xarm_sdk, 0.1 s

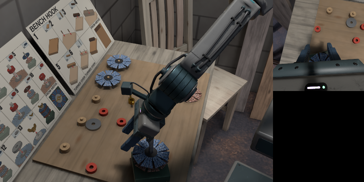R 437 531 154, 44 28 -85, 54 -84 1, 48. Base. Camera 118 955 767, 43 -63 -65, -82 -57 1
arm.set_servo_cartesian([437.2, 530.7, 154.2, 179.4, -31.6, 33.2])
arm.set_gripper_position(370)
base.move(0.0, 0.0, 0.0)

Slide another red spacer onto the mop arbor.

arm.set_servo_cartesian([477.6, 555.6, 139.2, 179.3, -32.5, 40.8])
arm.set_gripper_position(364)
base.move(-0.1, 0.0, 0.0)
